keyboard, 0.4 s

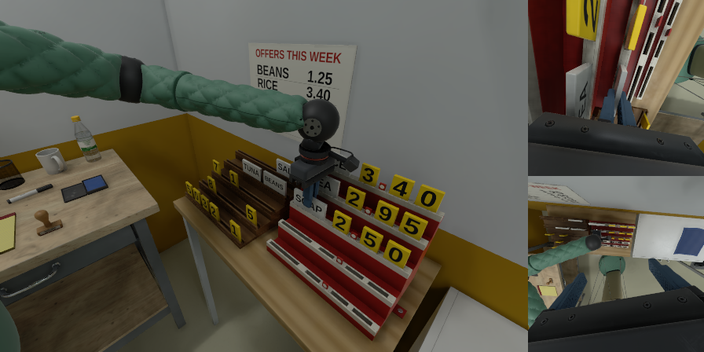R 211 -203 404, 0 100 0, 86 0 -51, 110. L 106 372 475, 0 100 0, -75 0 -66, 7. Camera 474, -1 53 85, 100 3 0

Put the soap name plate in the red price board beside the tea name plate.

L> a1 z15
